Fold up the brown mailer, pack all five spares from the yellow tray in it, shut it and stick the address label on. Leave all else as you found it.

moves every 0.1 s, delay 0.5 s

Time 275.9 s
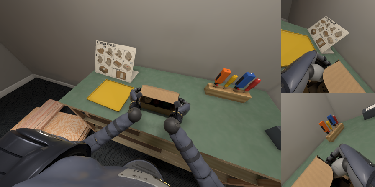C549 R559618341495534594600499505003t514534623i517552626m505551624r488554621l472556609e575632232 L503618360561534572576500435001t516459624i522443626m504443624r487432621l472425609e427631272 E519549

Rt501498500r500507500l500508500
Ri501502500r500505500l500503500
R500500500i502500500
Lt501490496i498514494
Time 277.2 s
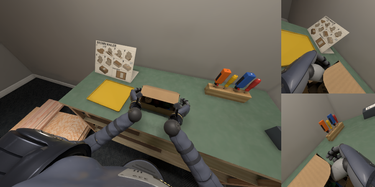C549 R557619338493535594600500508040t515519624i521574625m504574625r488575622l473577609e575632229 L503618360562534571576500435001t515459624i520444625m504443624r487432621l472425609e428631272 E519549

R537479485500480499500e571446471
R524474494501479493500e558448484
R509473503502480487500e541457499
R501477509501484482500e529466511
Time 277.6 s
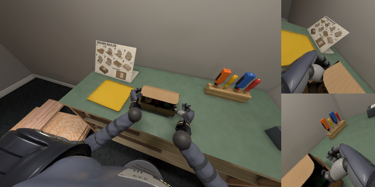C549 R560620328478535591597500524040t515519624i521574625m504574625r488575622l473577609e586629218 L503618360562534571576500435001t515459624i520444625m504443624r487432621l472425609e428631272 E519549

R498481511500487478500
R497484511499489477500
R497485511498490477500
R495486511498490476500
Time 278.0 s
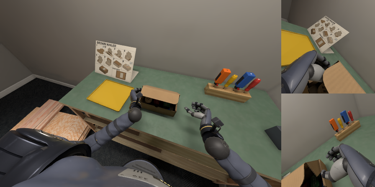C549 R570611324454537581585494552040t515519624i521574625m504574625r488575622l473577609e613609207 L503618360562534571576500435001t515459624i520444625m504443624r487432621l472425609e427631272 E519549

R494488511498490476500
R492489510498490476500
R488489509498489477500
R480491508498488477500e502487530
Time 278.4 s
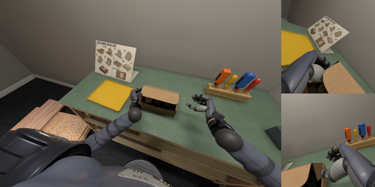C549 R569603328453553571567469567040t515519624i521574625m504574625r488575622l473577609e624597213 L503619360562534571576500435001t515459624i520445625m504443624r487432621l472425609e427631272 E519549

R471492508498488478500e497491537
R460493510498489480500e489499547
R452494511498490482500e482503553
R449495510499491484500e475503555
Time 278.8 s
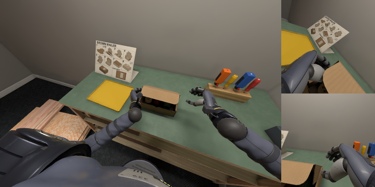C549 R567599332466570563542451577040t515519624i521574625m504574625r488575622l473577609e627591223 L503619359562534571576500435001t515459624i520445625m504443624r487432621l472425609e428631272 E519549

R449496509499492486500e470502553
R449498508499493488500e466501550 Lt500489496
R455501508499494490500e468499542
R475507506
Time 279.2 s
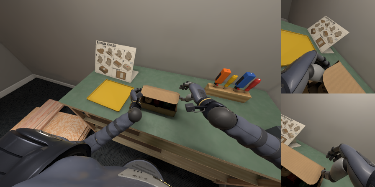C549 R553596336480580556511445583040t515519624i521574625m504574625r488575622l473577609e626587239 L503618360561534571576500435001t515459624i520445625m504443624r487432621l472425609e427631272 E519549

R494512505500499498500
R503514504
R503513504
R501508502
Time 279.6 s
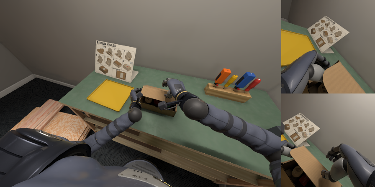C549 R531595339490584553490446584040t515519624i521574625m504574625r488575622l473577609e613588262 L503618359562534571576500435001t515459624i520445625m504443624r487432621l472425609e428631272 E519549

hold
hold
hold
hold
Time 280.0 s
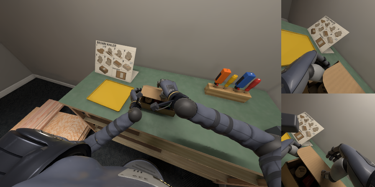C549 R528600342493585552487447584040t515519624i521574625m504574625r488575622l473577609e608590267 L503618360561534571576500435001t515460624i520445625m504443624r487432621l472425609e427631272 E519549

R500500501
Rt501498501
hold
R501501500
hold
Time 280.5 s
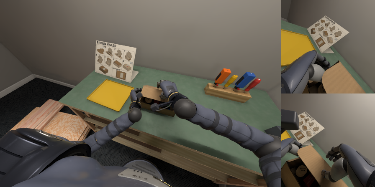C549 R528600342493585552487447584039t514520624i521574625m504574625r488575622l473577609e608591266 L503619360562533571575500434001t515460624i520445625m504443624r487432621l472425609e427631272 E519549

R500500500
Rt501498500
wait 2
Rt501492500i500506500m500506500r500506500l500506500 Lt499492497i500508497
Rt501489500i500508500m500508500r500508500l500508500 Lt500498499i500502499
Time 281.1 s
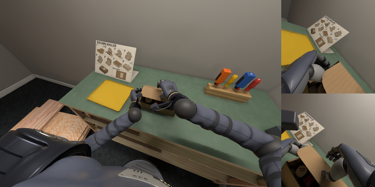C549 R528600342493585552487447584039t515520625i521574625m504574625r488575622l473577609e608590266 L503618360562533571575500434001t515460624i520445625m504443624r487432621l472425609e427631272 E519549

Rt501489500l500506500 Lt500501500i500499500m500499500r500499500l500499500
Rt501490499 Lt500502500i500498500m500497500r500497500l500497500
Lt500503500i500496500m500496500r500496500l500496500
Rt500494500 Lt500507500i500493500m500494500r500494500l500494500
Lt500518500i500485500m500486501r500487501l500487499
Rt499498500 Lt500521500i500486501m500487502
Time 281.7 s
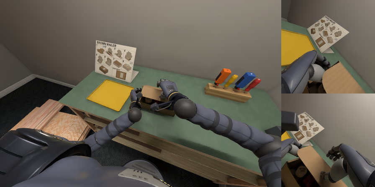C549 R527600342492585552487447584051t516514624i521581625m504580625r488581622l473583609e608591266 L503619359562534571575500434002t515461624i520444625m504443623r487432621l472425609e427631272 E519549

Rt500500501 Lt501519499i501490500m500492501r500494500l500496500
Rt500501500 Lt501513499r500501500l500503500
Rt500503500 Lr500505500l500506501
Rt501503500 Lt501503500r500506500l500506500
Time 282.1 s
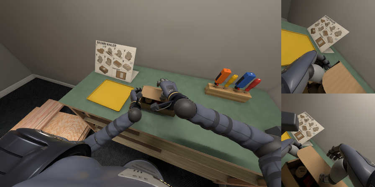C549 R527600342492585552487447584059t516508624i521582625m504582625r488582622l473584609e608590266 L503619359562534571575500434014t515466624i520438625m504437624r487426621l472418609e427631272 E519549

Rt501504500 Lt501500500r500506500
Lt500498500l500504500
Rt501504500 Lt500496501l500505500
Lt500495501l500505500
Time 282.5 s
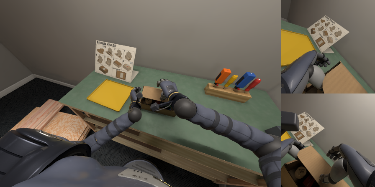C549 R528600342492585552487447584060t514507624i521582625m504582625r488582622l473584609e608590266 L503619359562534571575500434047t515488623i521426625m504426625r487418622l472413609e427631272 E519549

Lt500495501
Rt501502500 Lt500496500
R500500501t501502501
hold
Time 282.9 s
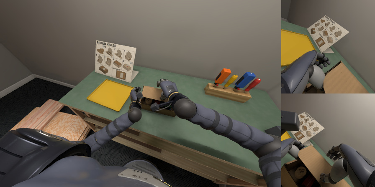C549 R528600342492585552487447584057t515510624i521582625m504582625r488582622l473584609e608590266 L503619359562534571575500434047t515488623i521426625m504426625r487425622l472419609e427631272 E519549

hold
hold
Rt499500500 L498501498
L495502490500501500500
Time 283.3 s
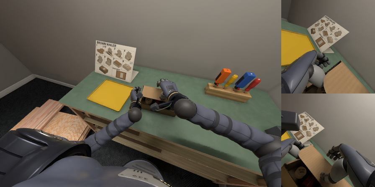C549 R527600342492585552487447584055t515512624i521582625m504582625r488582622l473584609e608591266 L503619359562534571575500434041t515482624i521426625m504426625r487425622l472423609e427631272 E519549

L490502483500503500500
Rt499499499 L486502480500506500500
L482502483500509500500e458485492
L477501490500515500500
Rt500499500 L477501501500519501500
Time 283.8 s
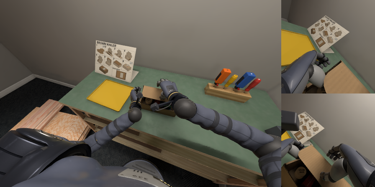C549 R527600342492585552487447584054t516513625i521582625m504582625r488582622l473584609e608591266 L503619359562534571575500434041t516481624i521426625m504426625r487425622l472423609e427631272 E519549

L484503519498520503500
L494505534497517505500
L502506540498511504500e490477539
L510508539498506503500
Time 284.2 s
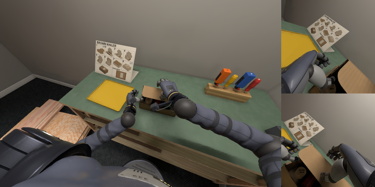C549 R527600342492585552487447584054t515513624i521582625m504582625r488582622l473584609e608591266 L497620352567534565570500428041t516481624i521426625m504426625r487425622l472423609e415628267 E519549

L517509534499503501500
L520509526
L513511514t499499500
L505513504
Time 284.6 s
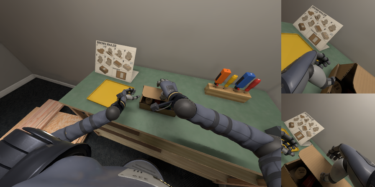C549 R528600342492585552487447584055t515512624i521582625m504582625r488582622l473584609e609591266 L492621357581538544547500412041t516481624i521426625m504426625r487425622l472423609e395613276 E519549

L501514499
L500512499
L501510500
Lt493502500
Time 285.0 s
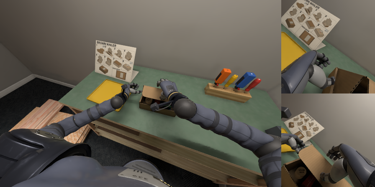C549 R528600342492585552487447584055t515512624i521582625m504582625r488582622l473584609e608591266 L497625371583540538542500409041t516481624i521426625m504426625r487425622l472423609e401612287 E519549

Lt490502500
Lt489502500
Lt487502500
Lt486502500
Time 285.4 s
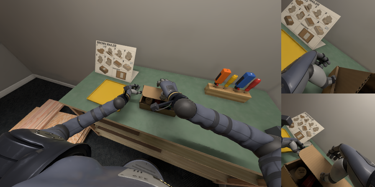C549 R528600342492585552487447584055t515512624i521582625m504582625r488582622l473584609e609591267 L499629373583540538542500409039t521479624i521426625m504426625r487425622l472423609e404615286 E519549

R502501502 Lt485502500
Lt484502500
Lt483502500
R501501502t499500500 Lt483503499
Lt482503499
Lt481503498
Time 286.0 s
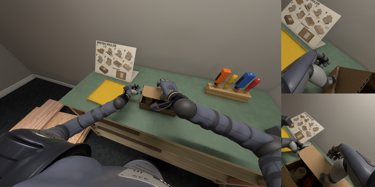C549 R528600342492585552487447584055t515512624i521582625m504582625r488582622l473584609e608591267 L499629373584539538542500409039t521480624i521426625m504426625r487425622l472423609e404615286 E519549

R505504502500497500500
R512508503500493500500 Lt480503498
R512513503499494501500
R508517503499499501500 Lt479504498
R503520504499502500500
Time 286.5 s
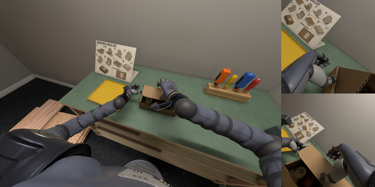C549 R528600342492585552487447584055t515512624i521582625m504582625r488582622l473584609e609591267 L499629373584539538542500409039t519480625i521426625m504426625r487425622l472423609e403615286 E519549

R501521505498504499500 Lt479504498
R501520505498504499500t498499500i501498500 Lt479505498
R501520504499505500500e494509499
R502520504499506500500i501498501 Lt478505497
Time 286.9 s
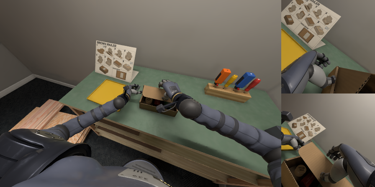C549 R531603343489585552482447583055t515512624i521582625m504582625r488582622l473584609e613590262 L499628373584539538542499409039t518479624i521426625m504426625r487425622l472423609e403615287 E519549

R502521503498506500500i500498501 Lt478505497
R502521503497505500500t499501500 Lt478505497
R501521503495505499500t499500500i499499500 L501510500
R501521502491504499500t500508500i499497500m500499500r500495500l500495500 L499502498500498503500t478506497e498499501
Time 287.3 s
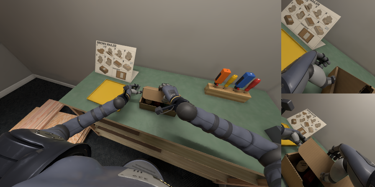C549 R532611343492586550485449585056t515512624i521583625m504582625r488582622l473584609e611594261 L499628373584539538542499409039t517480624i521426625m504426625r487425622l472423609e404615287 E519549

R500522501486502499500t500510500i500496500m500498500 L495491495500496503500
R497511500484501499500 L485480490500496502500
R493494499484502499500m500497500 L475468485t500503500
R492488497483502499500t500507499i500497499m500498500e489483525 L478466487502503506500t515498503
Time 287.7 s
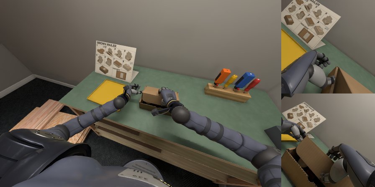C549 R532619344495587548492451587058t515509624i522583626m504582625r488582622l473584609e608599261 L499628373584539538542499409039t516479624i521426625m504426625r487425622l472423609e404615287 E519549

R492488497482502499500t500509499i500495499m500496500r500498500l500498500e489481525 L489468493505507513500t518496503
R495495498482501499500t500497500i499500500m500500501r500503500l500503500 L497475499507509518500
R498503498482500499500t500493500i500503500m500502500r500505500l500505500 L501484501508511521500t506497500
R499510497486500500500 L503489501509512522500e492473518
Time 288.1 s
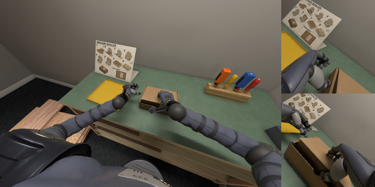C549 R532625343498594533496467594054t515513625i521582626m504582625r488578622l473580609e604598264 L495623370581541542546500411044t496484622i521426625m504426625r487425622l472423609e400613286 E519549

R499514496491500500500i500503500 L502491500509511522500e495476516
R499511496m500501500 L501493500509511522500e497480514
L502495500508511522500e498483513
R500495499499500500500 L502496500508511522500
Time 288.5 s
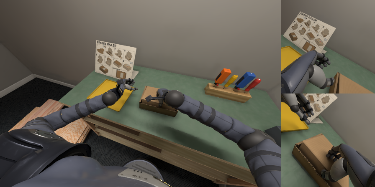C549 R529622340500600508498492600044t515519624i521578625m504579625r488577622l473579609e600592273 L489611367577551539538513408041t513482625i521426625m504426625r487425622l472423609e391600290 E519549

R500485500i501498500m500499500 L503496501509512522500
R513480501504500500500 L503497500509512522500
R531483501511501499500i500499500 L502498499508511522500
R543486500514503500500 L503498499508511522500
